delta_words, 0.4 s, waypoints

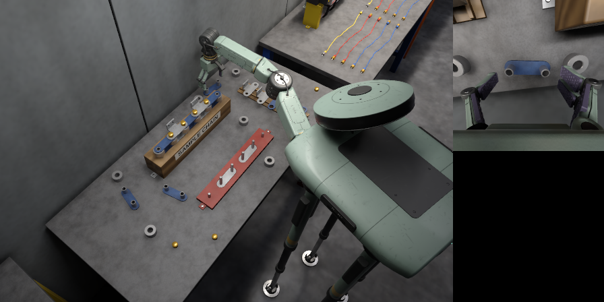R -73 1201 1266, 1 100 0, -71 0 -70, 108. Base. Camera 1259, 0 81 58, 100 0 0

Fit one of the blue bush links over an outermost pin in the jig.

R right 1 down 39 away 3 cw 1
